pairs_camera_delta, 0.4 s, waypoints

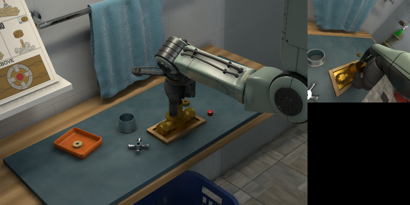R 67 16 1344, 5 85 53, 23 -53 82, 19, tips 22 29 129, 23 82 131, 8 54 76, -13 51 67. Camera 814, -6 -85 -53

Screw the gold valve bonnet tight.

position x=-1 y=+1 z=-1 rotation rx=+1.9 ry=+28.9 rz=+18.0 grip=-15 thumb thumb_x=+1 thumb_y=+13 thumb_z=-5 index index_x=+2 index_y=-15 index_z=-6 middle middle_x=+0 middle_y=+0 middle_z=+1 ring ring_x=+0 ring_y=-1 ring_z=+0
